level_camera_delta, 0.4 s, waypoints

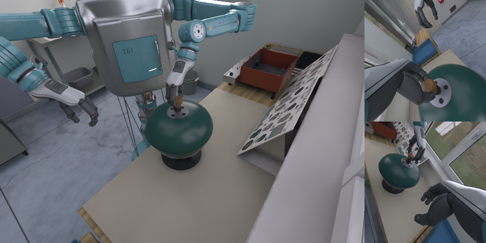R -308 350 396, 0 100 1, 99 0 -17, 39, tips 15 20 125, 24 73 125, 6 74 125. L -38 389 530, 0 100 -1, 43 1 90, 31, tips 15 -23 124, 24 -69 125, 6 -68 125. Base. Camera 1492, -4 68 73, 100 5 0

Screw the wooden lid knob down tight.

R500500500500500500499t500501500i500500500m500500500 L501503501501529500485t502475493i498513497m499511496 B500500500
